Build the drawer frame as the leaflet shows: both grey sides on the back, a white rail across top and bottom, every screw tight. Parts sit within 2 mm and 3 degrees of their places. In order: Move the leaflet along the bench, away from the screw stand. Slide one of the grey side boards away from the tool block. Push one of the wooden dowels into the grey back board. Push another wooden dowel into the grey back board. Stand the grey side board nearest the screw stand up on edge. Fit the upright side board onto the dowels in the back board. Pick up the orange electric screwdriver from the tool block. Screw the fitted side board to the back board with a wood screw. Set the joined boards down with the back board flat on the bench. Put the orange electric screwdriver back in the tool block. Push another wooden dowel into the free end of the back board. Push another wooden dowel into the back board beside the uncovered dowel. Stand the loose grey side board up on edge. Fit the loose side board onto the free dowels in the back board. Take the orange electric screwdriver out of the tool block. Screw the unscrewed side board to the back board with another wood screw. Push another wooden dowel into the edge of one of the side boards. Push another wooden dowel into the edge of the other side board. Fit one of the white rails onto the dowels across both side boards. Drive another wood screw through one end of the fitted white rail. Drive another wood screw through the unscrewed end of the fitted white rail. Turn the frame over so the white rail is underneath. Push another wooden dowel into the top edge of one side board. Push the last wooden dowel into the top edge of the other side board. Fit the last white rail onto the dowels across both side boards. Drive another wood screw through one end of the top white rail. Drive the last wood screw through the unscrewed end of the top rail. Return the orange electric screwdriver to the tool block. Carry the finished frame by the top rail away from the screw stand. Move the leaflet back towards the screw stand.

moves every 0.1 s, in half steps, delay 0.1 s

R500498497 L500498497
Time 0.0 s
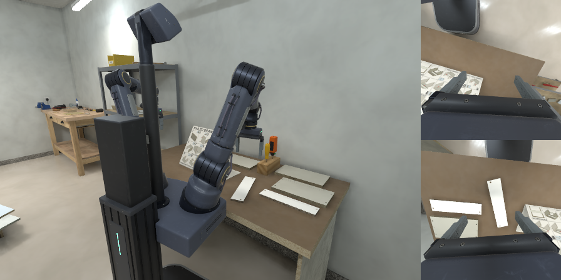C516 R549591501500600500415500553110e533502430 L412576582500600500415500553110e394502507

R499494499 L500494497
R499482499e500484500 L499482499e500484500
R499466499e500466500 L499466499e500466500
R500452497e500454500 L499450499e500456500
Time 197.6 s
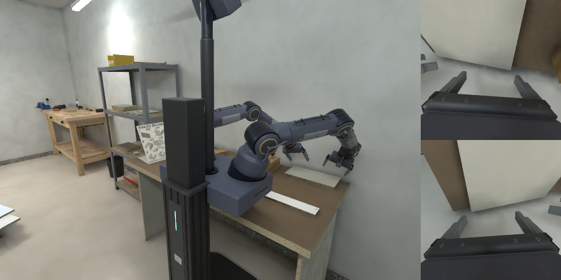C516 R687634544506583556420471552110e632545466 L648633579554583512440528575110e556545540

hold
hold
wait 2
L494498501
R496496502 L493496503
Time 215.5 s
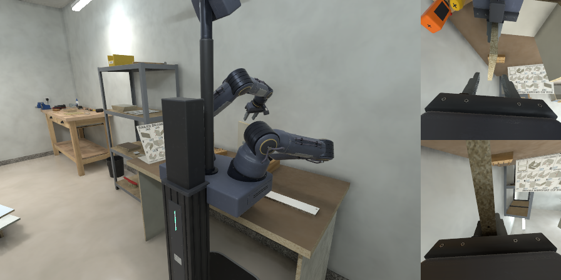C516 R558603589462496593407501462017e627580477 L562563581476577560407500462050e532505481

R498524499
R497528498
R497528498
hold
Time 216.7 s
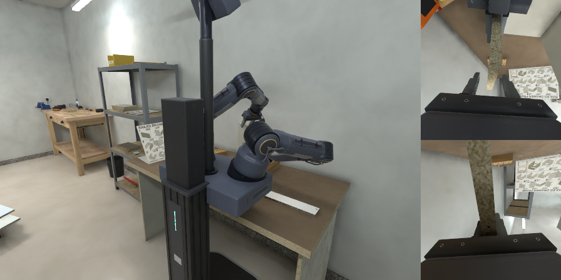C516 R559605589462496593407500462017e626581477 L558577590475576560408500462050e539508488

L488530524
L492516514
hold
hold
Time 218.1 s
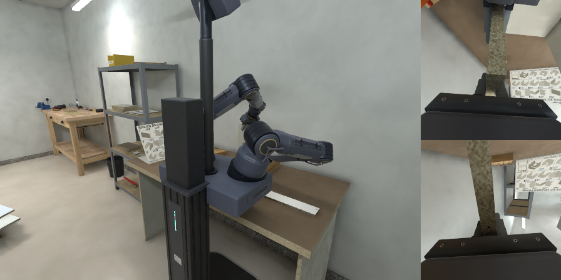C516 R559605589462495593407500462017e626582477 L556583594476576560407500462017e542510492

R497536498 L499524502
R495538497 L498528499
R495540497 L497534500
R495540497 L497538500
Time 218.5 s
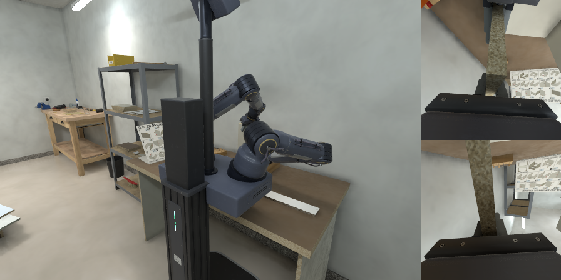C516 R559607589463495593407500463017e626583477 L556584594476576560407500462017e542511492

R495542497 L499540502
L499542502
hold
hold
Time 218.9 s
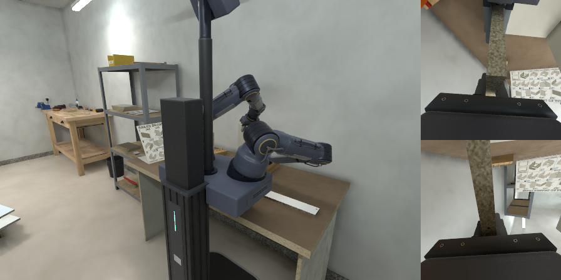C516 R559607589463494593407500463017e625584477 L556584594476576560407500463017e543511493

hold
hold
R497528498 L497528500
R496516499 L497516500
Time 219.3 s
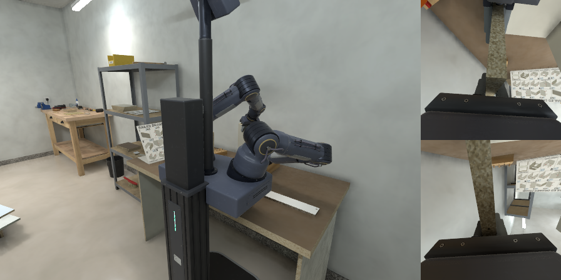C516 R559607589463494593407500463017e625584477 L556585594476576561407500463017e543511492

R496506499 L498506499
R496498499497500498528e501498498 L498498499
R496496499 L498496499
hold
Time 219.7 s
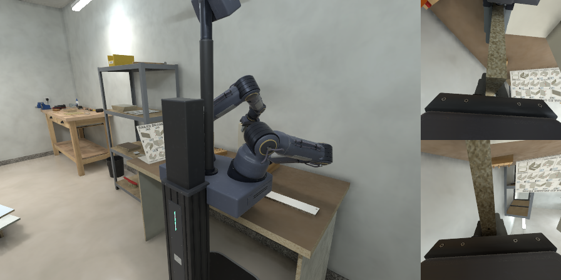C516 R559607589463495593407500463017e626584477 L556585594476576560407500462017e542511492

hold
R497500498 L497496498498500499500
hold
L497498498498500499528
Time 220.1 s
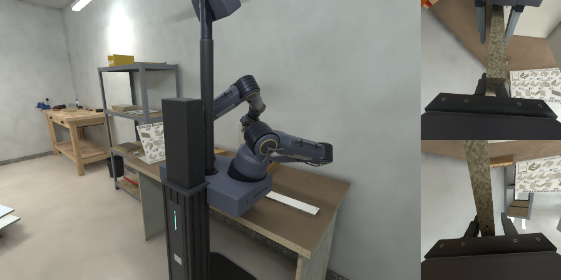C516 R559606589463496593407500463045e626583477 L556585594476576560407500462017e542511491

hold
hold
hold
L498502499
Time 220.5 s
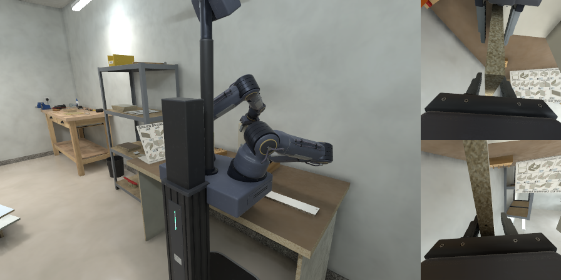C516 R558606589463496593407500463045e626583477 L556584594476576560407501462044e542511491

hold
R498498496 L498498496
R506490477 L503482485
R517478456 L509462470
R524468436 L514444456498500499500
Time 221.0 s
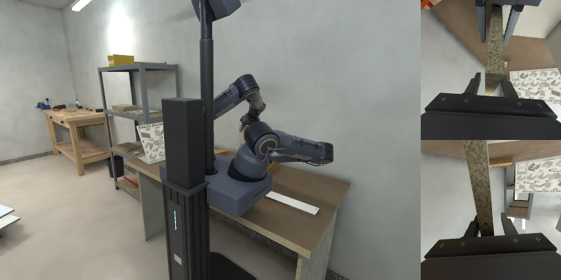C516 R559606587463496593407500463045e627582475 L557583593476577560407500462045e541510491

R527460424 L510432458496498499500
R526450425 L480436493480490493500e471452526
R522436437 L447450536465484487500
R510410465 L425468567460480481500
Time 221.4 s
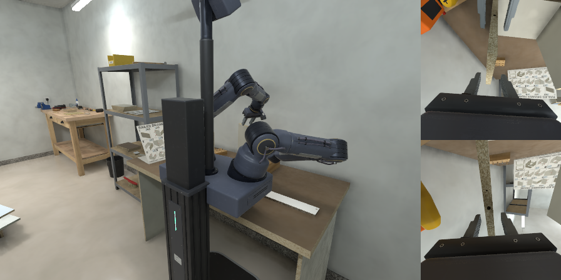C516 R565598572463496593407500463045e633574461 L558570586476580555408500460045e535503488

R500386490 L419480575460480477500
R496370499 L414486579464478472500
R494372501 L418492577472480470500
R496370499 L421496576479480468500
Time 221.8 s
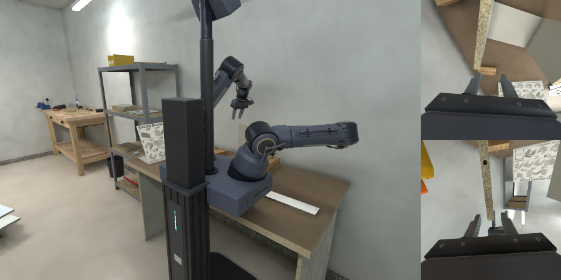C516 R567576568463497593407500463045e635552456 L542565601485595526415501447045e525489515

R497368498 L429496572483480468500
R497370498 L445498557490484476500
R498370499 L463498538496490485500
R500374497 L483498517499494492500
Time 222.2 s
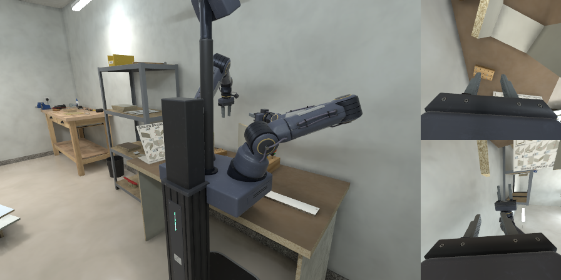C516 R566549568463497593407500463045e629527451 L528564616503599513425511435045e513484534

R500386497 L494498505
R500408497
R498438499
R498470499
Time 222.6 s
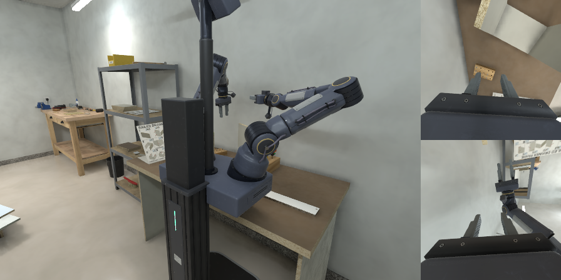C516 R567525568463497593407500463045e622513444 L525564619507599512427513433045e511483537

hold
hold
hold
R497498498
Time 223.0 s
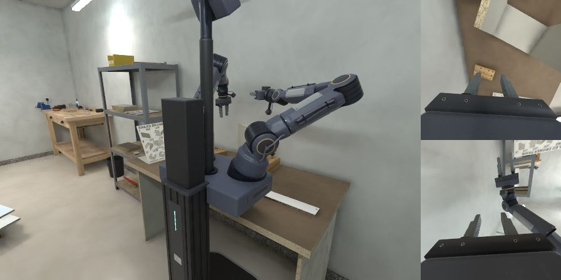C516 R567521568463496593407500463045e622512443 L525564619506599512427513433045e511483537

hold
L500500497e511504498
R498500499 Le511504498
hold
hold
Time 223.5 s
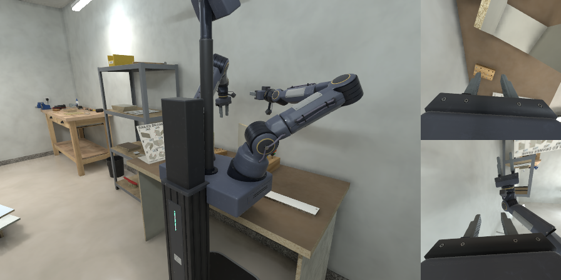C516 R567521568463496593407500463045e622512443 L526564618506599512427513433045e512484537

hold
B500502502
L500498497 B500510507
B499520515
B499531523
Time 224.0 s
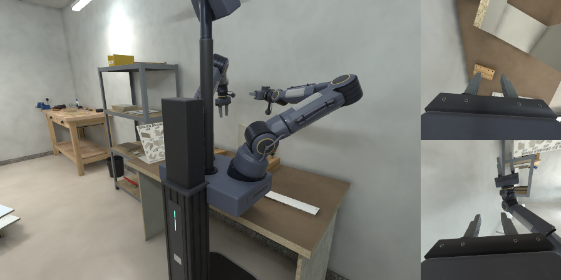C516 R565521569462496592408500462045e621512446 L524564619506599512428513432045e510484538

B498541531
B498550538
B497558544
B497563548
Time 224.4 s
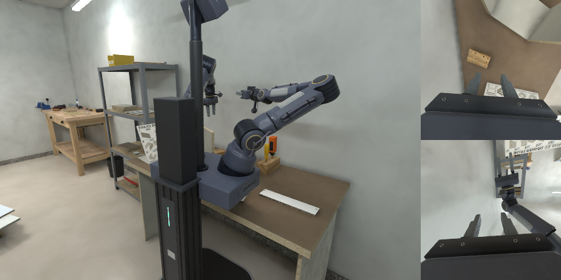C516 R544521584454496589411500454045e610512466 L498564631505599513434513426045e492484548

B496567550
B495570553
B495568552
B496569554
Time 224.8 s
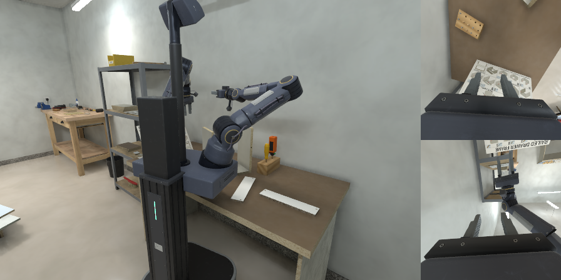C516 R504522606442497581419500442045e588512498 L453564645503599513445513417045e459484562

B496566551
B497560546
B497554541
B498545534
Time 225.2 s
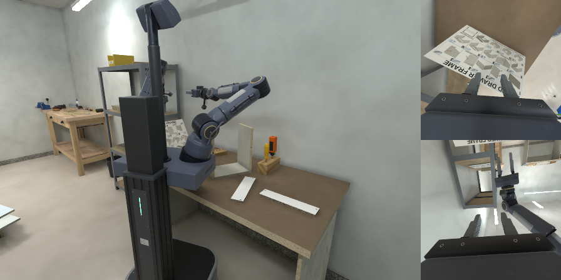C516 R462522621430497572428500430045e560512527 L405564653502599513458513410045e423484572

B498537528
B499527521
B500516513
B502507506
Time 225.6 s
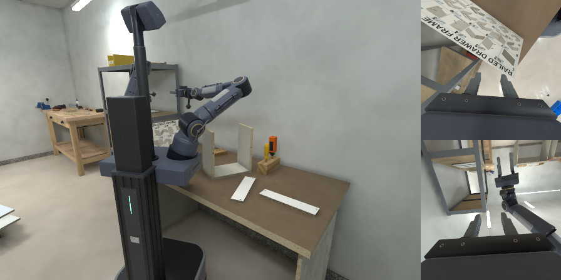C516 R436521627424497565435500424045e543512542 L377564654501599514466513407045e403484574

B510508509
B522516519
B533525530
B538529534
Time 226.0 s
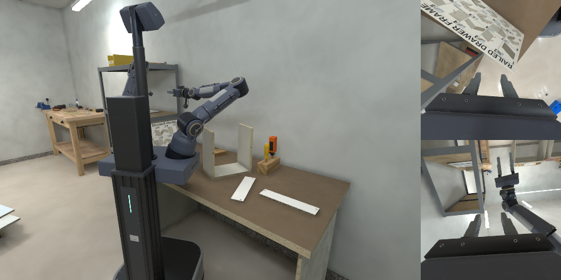C516 R431521631422496563437500422045e538512551 L370563656499599514469513406045e397484579

B536527532
B527520523
B514510513
hold
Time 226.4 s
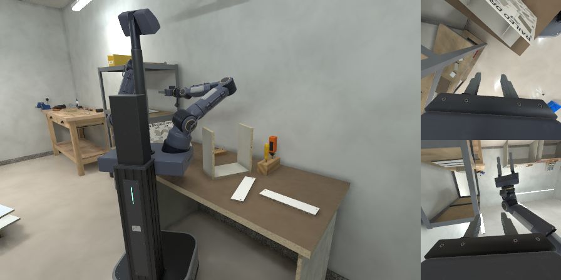C516 R411522650417497556444500417045e527512578 L348565669499599513478513403045e384484593

hold
hold
hold
hold
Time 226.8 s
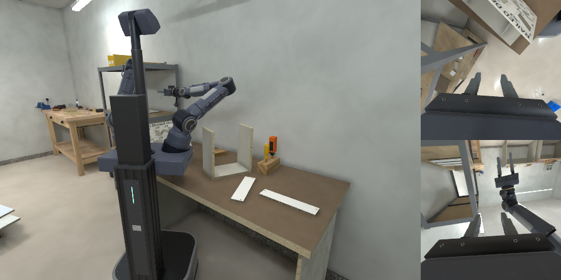C516 R411521649417496555445501417045e526512579 L348564668498599514478513403045e383484593

hold
hold
hold
hold
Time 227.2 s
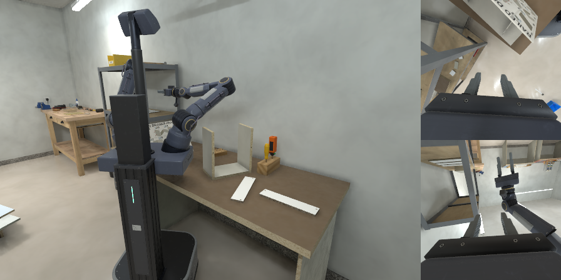C516 R410521650417496555445500417045e526512580 L348564669498599514478513403045e383484594

R526500490491500499521
R559502481482500496500
R594506470471502496500
R616508462462504495500
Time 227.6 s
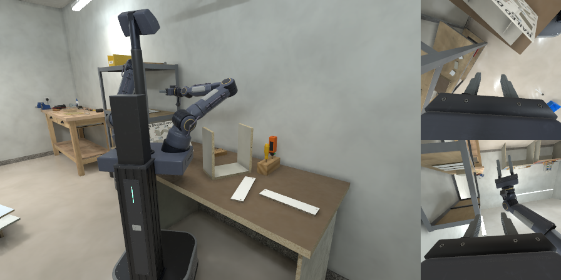C516 R416522649417501555445496417051e531515575 L348564669498599514478513403045e383484594

R625510459459504493500
R628512460459504493500
R630512459457506494500
R629514458457508494500
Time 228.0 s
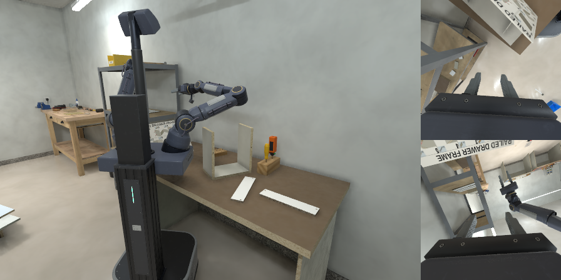C516 R442524641419521555441475423066e543525553 L348564668498599514478513403045e383484594

R629516458459510492500
R628518460459512492500
R632518459459514492500
R630520459461514491500
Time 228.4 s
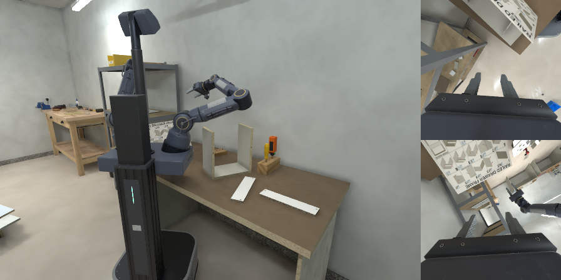C516 R470528633425541552434457438066e544527534 L348564668498599514478513403045e383484594

R630522459461516491500
R632526459461518491500
R631528457462518490500
R632530459464520488500e486476490
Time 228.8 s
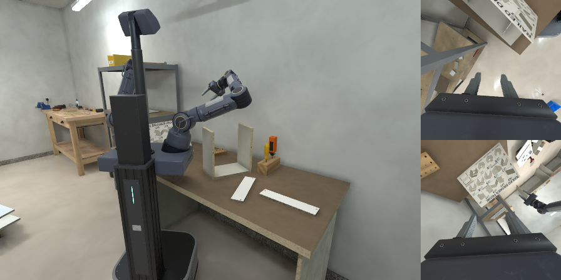C516 R498532625434559546425447460066e540523524 L348564668498599514478513403045e383484594

R632532459464522488500
R628534460464522488500
R632536459465524485500
R630540459467526484500e496484518
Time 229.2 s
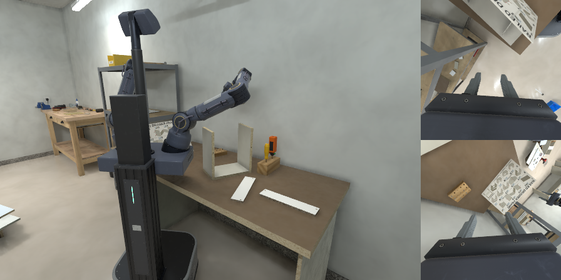C516 R526539616445575537417446486066e537519523 L348564668498599514478513403045e383484594

R629544458469528484500e502492523
R626548459469528484500e506498530
R626554461470528481500
R622558462472528480500
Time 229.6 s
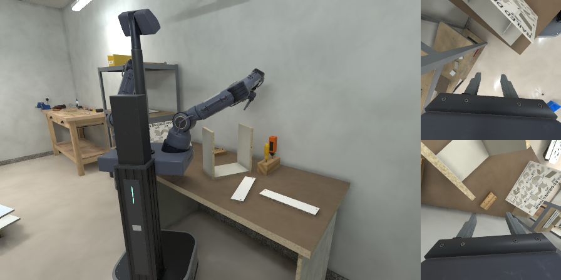C516 R553548608460588528412455514066e537517527 L348564668498599514478513403045e383484594

R622564460474530480500
R616570462475530479500e519524536
R614582463475532477500e522536532
R609588467477532477500
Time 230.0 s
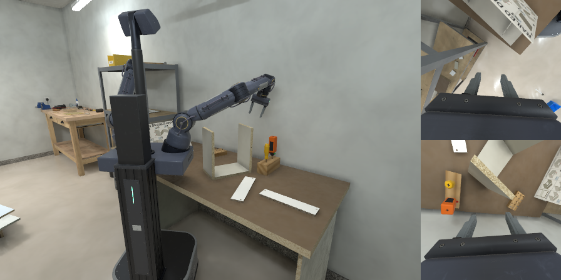C516 R579562600477596517413472540066e540519534 L348564668498599514478513403045e383484594

R600588470479530478500
R592586471481528477500
R570568477484522480500
R547548483488516485500
